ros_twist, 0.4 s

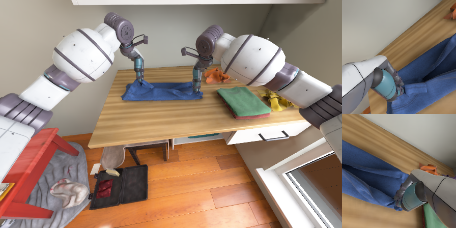R 817 -144 858, -31 0 -95, 94 -14 -30, 0, tips 20 50 153, 31 62 155, 6 61 153. L 862 177 896, -25 0 -97, -97 0 25, 0, tips 21 -42 152, 30 -59 154, 7 -57 153. Base. Head 0 46. Camera 259 0 1228, 69 0 -72, 0 -100 0

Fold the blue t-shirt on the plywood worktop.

right_twist: {linear: {x: 0.023, y: 0.002, z: -0.020}, angular: {x: -0.06, y: 0.15, z: -0.16}}
right_gripper: {position: 0.000}
right_thumb: {thumb_x: 0.000, thumb_y: 0.000, thumb_z: 0.000}
right_index: {index_x: 0.000, index_y: 0.000, index_z: 0.000}
right_middle: {middle_x: 0.000, middle_y: 0.000, middle_z: 0.000}
left_twist: {linear: {x: 0.062, y: -0.001, z: -0.063}, angular: {x: -0.01, y: 0.15, z: 0.00}}
left_gripper: {position: 0.000}
left_thumb: {thumb_x: 0.000, thumb_y: 0.000, thumb_z: 0.000}
left_index: {index_x: 0.000, index_y: 0.000, index_z: 0.000}
left_middle: {middle_x: 0.000, middle_y: 0.000, middle_z: 0.000}
cmd_vel: {linear: {x: 0.000, y: 0.000}, angular: {z: 0.000}}
head: {pan: 0.00, tilt: 0.00}
